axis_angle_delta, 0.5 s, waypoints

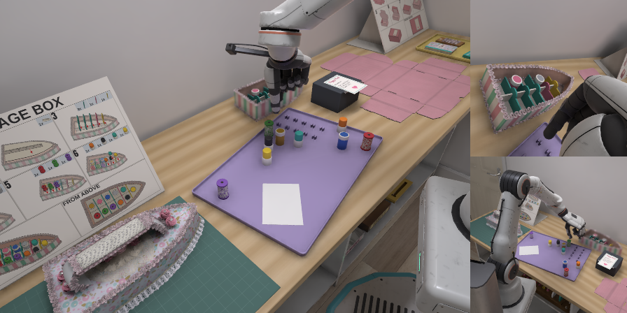R 582 -246 100, 1 -5 -100, 15 -99 5, 22, tips 21 36 176, 22 97 178, 9 61 105, -14 57 94, -30 56 84. Base. Camera 327 534 570, 36 -68 -64, -90 -42 -5

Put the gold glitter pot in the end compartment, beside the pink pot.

position: -3.1 6.8 -2.1; rotation: 0.07 0.01 1.00 9.5; thumb: 0.0 0.1 0.0; index: 0.0 -0.1 0.0; middle: 0.0 0.0 0.0; ring: 0.0 0.0 0.0; little: 0.0 0.0 0.0
